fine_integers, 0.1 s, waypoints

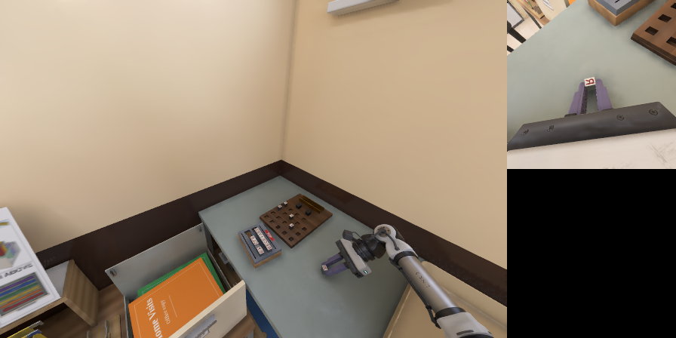R 673 -93 824, -30 67 -68, 91 41 0, 17. Base. Camera 255 32 1427, 82 30 -49, 35 -94 0
67317,-9254,82434,-13047,-20084,-5685,1699,0,0,0

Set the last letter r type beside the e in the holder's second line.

67322,-9261,81972,-13055,-20083,-5685,0,-36,-2,-1
